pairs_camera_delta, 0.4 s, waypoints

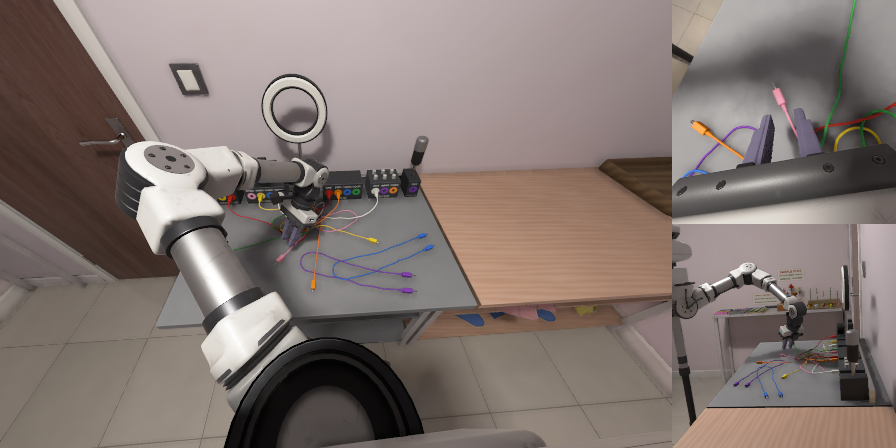R -148 48 697, -39 84 38, -67 -55 50, 26. Base. Camera 1411, 0 -67 -74

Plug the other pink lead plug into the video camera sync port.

position x=-22 y=+43 z=+12 rotation rx=+0.3 ry=-8.4 rz=-9.1 | base forward=+0 left=+0 turn_left=+0.0
